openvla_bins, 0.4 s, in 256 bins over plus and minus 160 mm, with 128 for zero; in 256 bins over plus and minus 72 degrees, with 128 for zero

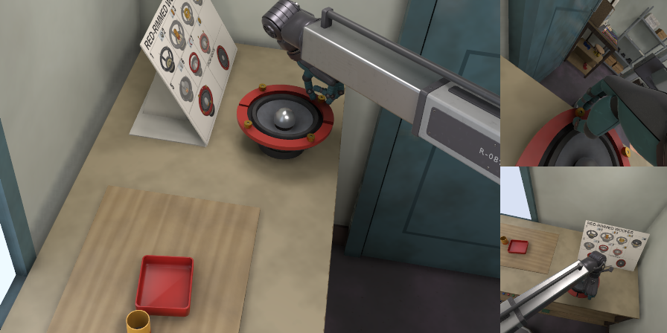R 169 -168 1546, -6 71 70, 99 15 -7, 23, tips 15 29 122, 23 66 123, 7 67 123, -8 31 78, -18 32 70. Base. Camera 1059, 7 -72 -70

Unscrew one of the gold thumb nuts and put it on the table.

128 128 128 128 128 128 34 128 131 128 128 124 128 128 123 128 128 128 128 128 128 128 128 128 128
